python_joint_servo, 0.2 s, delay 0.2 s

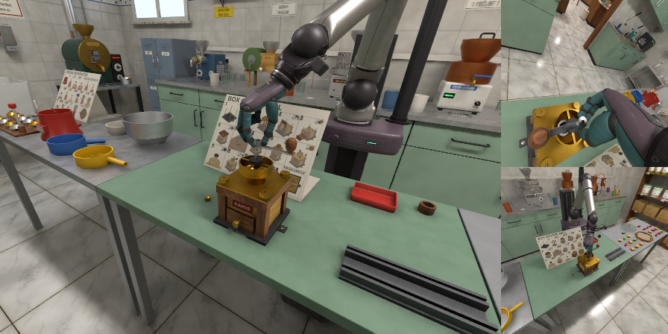R joints -16 23 -34 103 -12 27 41, 559 -144 233, -1 1 -100, 73 -69 -2, 14, tips 15 30 124, 24 59 125, 6 59 125, -10 41 58, -20 38 54. Torso joints 667. Base. Camera 1017 100 419, -78 -44 -45, -51 86 4
arm.servo_j([-0.288, 0.407, -0.596, 1.792, -0.203, 0.465, 0.709])
arm.gripper.move(0.014)
arm.move_thumb(0.015, 0.030, 0.124)
arm.move_index(0.024, 0.059, 0.125)
arm.move_middle(0.006, 0.059, 0.125)
arm.move_ring(-0.010, 0.041, 0.058)
arm.move_little(-0.020, 0.038, 0.054)
torso.move(0.667)
base.move(0.000, 0.000, 0.000)

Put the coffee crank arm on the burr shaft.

arm.servo_j([-0.203, 0.422, -0.521, 1.791, -0.146, 0.438, 0.611])
arm.gripper.move(0.000)
arm.move_thumb(0.016, 0.046, 0.119)
arm.move_index(0.023, 0.052, 0.122)
arm.move_middle(0.005, 0.051, 0.121)
